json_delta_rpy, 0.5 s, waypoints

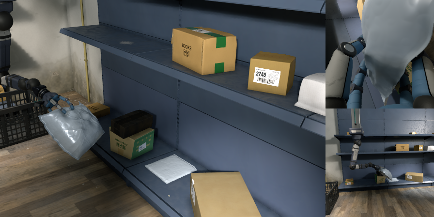R 167 -362 493, 37 -80 -47, 50 59 -63, 75, tips 0 -38 155, 37 25 151, 9 53 155, -41 -3 154. Base. Camera -395 -2052 1217, 53 76 -38, 82 -57 1

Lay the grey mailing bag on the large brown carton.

{"arm": {"position": {"x": 0.2, "y": -1.1, "z": 1.4}, "rotation": {"roll": -0.4, "pitch": -0.2, "yaw": 0.0}, "grip": 0.39, "thumb": {"thumb_x": 0.0, "thumb_y": 30.0, "thumb_z": -8.7}, "index": {"index_x": -19.7, "index_y": -15.1, "index_z": -1.9}, "middle": {"middle_x": -9.4, "middle_y": -21.3, "middle_z": -1.0}, "ring": {"ring_x": 20.1, "ring_y": 3.0, "ring_z": -3.9}}, "base": {"forward": -0.9, "left": -20.5, "turn_left": 0.0}}
